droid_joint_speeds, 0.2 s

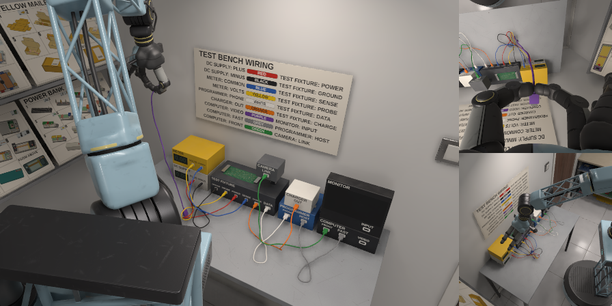R joints -42 24 -32 96 10 53 -51, 731 195 514, 19 -4 -98, 50 86 6, 0, tips 0 -14 158, 30 126 155, 0 7 160, -30 126 155. Torso joints 678. Base. Camera -403 -237 975, 85 12 -52, 15 -99 2

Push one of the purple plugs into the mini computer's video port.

[-0.01, -0.12, -0.06, -0.11, 0.01, 0.21, -0.38, 1.00, 0.000, 0.000, 0.000, 0.000, 0.000, 0.000, 0.000, 0.000, 0.000, 0.000, 0.000, 0.000, -0.002, 0.000, 0.000, 0.00]
